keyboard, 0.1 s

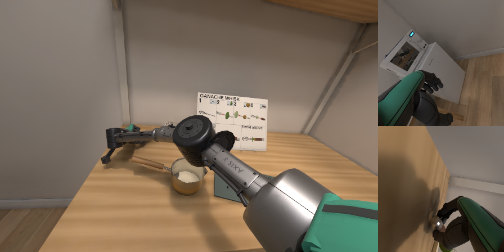R -191 413 601, 60 56 57, -68 -2 73, 18, tips 15 28 124, 24 61 125, 7 62 123, -10 43 56, -22 42 50. L -568 272 -212, -16 99 3, 77 14 -63, 60, tips 15 -9 125, 21 -84 125, 4 -85 125, -12 -85 122, -27 -87 109. Base. Head -38 18. Camera 435, 6 45 89, 99 -13 0

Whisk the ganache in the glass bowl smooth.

R> x13 thumb -2 -10 3 index 1 6 2 middle 0 3 1
